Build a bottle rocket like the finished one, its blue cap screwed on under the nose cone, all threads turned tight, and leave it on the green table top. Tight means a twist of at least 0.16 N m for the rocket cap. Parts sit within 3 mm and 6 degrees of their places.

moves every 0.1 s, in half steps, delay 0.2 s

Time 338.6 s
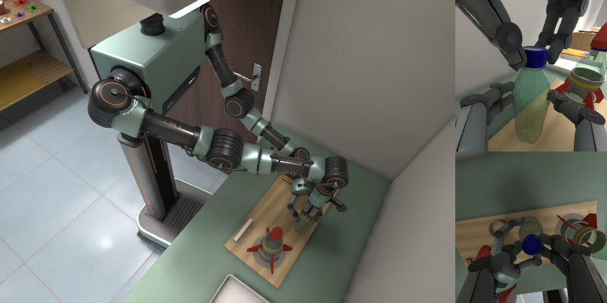C552 R580719357500600500429500430022t500480645i512519646m488519646e502655373 L580736358505529404400501495051t500534645i512467647m488466646e517686456

R496498501499516498500
R496498501500504500500
hold
hold
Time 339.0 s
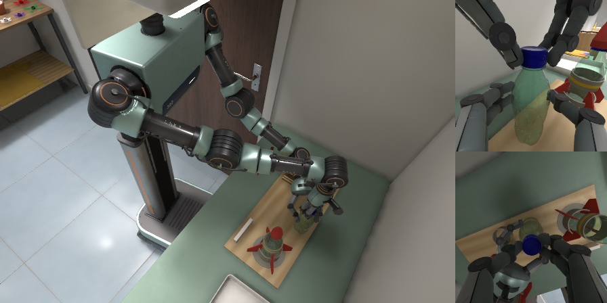C552 R580719357501600500416500446022t500480645i512519646m488519646e501656373 L580736358504529404400500496051t500534645i512467647m488466646e518686456

Rt500510497i500493498m500491498
Rt500504499i500498499m500497499
Rt500499500i500501500m500501500
Rt500498500i500502500m500502500
Rt500497500i500503500m500503500
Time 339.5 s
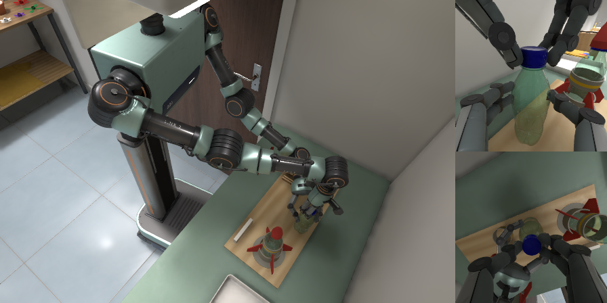C552 R580719357500600500416500446023t500479645i512519646m488520646e502655373 L580736358504529404400500496051t500534645i512467646m488466646e518686456

Rt500496500i500505500m500504500
Rt500493500i500507500m500507500
Rt500493500i500507500
Rt500496500m500505500
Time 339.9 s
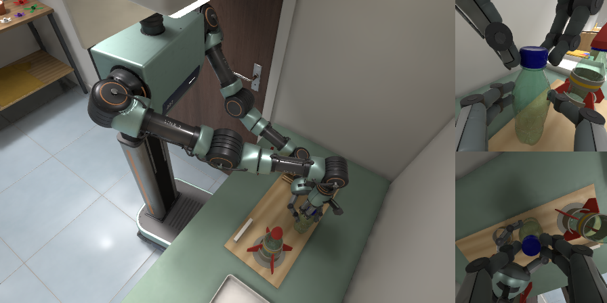C552 R580719357500600500415500447031t500475645i512523646m488523646e501655373 L580736358505529404400500495050t500534645i512468646m488466646e517686456

hold
R496494501
R494472502
R494448502
